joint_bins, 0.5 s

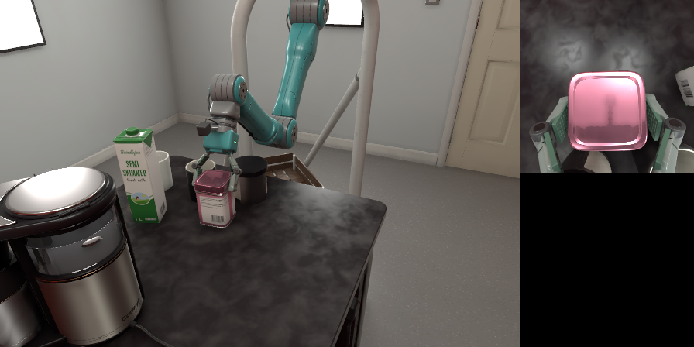R joints 42 33 99 4 -99 -5, 853 -473 94, 46 -32 -83, -57 -82 0, 80. Camera 1601 -570 535, -84 24 -48, 29 96 -4

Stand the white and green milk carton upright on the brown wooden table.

128 128 128 128 128 128 254
